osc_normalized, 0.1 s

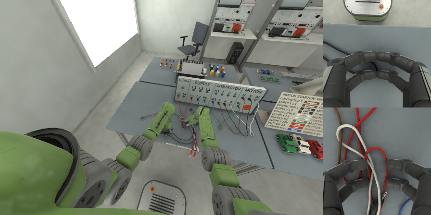R 644 -92 854, 25 17 -95, 58 -81 1, 28, tips 18 -22 130, 18 22 131, -18 23 130, -18 -23 130. L 495 93 859, -23 0 -97, -1 100 0, 0, tips 19 5 132, 18 -6 132, -18 -7 133, -18 6 132. Base. Head 14 50. Camera 107 19 1655, 62 16 -77, 25 -97 0

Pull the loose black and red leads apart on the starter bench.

[-0.002, 0.003, -0.003, 0.004, 0.007, 0.000, 0.84, 0.000, 0.006, -0.002, 0.000, 0.000, 0.000, 0.000, -0.017, 0.000, 0.000, 0.018, 0.000, 0.000, 0.000, 0.000, 0.000, 0.000, 0.000, 1.00, 0.000, 0.000, 0.000, 0.000, 0.000, 0.000, 0.000, 0.000, 0.000, 0.000, 0.000, 0.000, 0.000, 0.000, 0.000, 0.000, 0.000]
